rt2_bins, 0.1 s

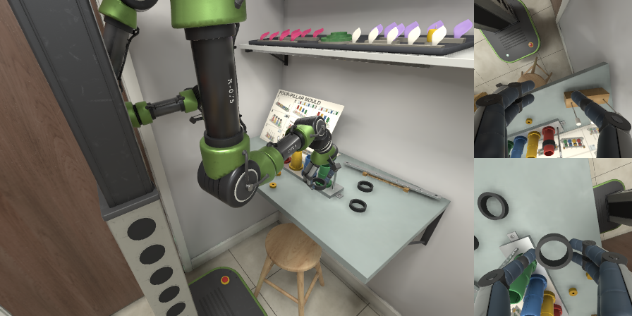R 468 -146 961, -1 3 -100, -97 25 2, 49, tips 0 -33 145, 12 33 147, -12 33 146. L 271 270 1036, 10 3 -99, 46 89 7, 56, tips 0 37 145, 12 -36 147, -12 -37 147. Base. Camera -102 -568 1484, 42 74 -52, 84 -53 -8

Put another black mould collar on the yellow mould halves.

0 137 146 136 130 128 142 187 128 128 128 128 128 128 128 128 128 128 128 128 128 128 128 141 128 128 128 128 128 128 128 128 128 128 128 128
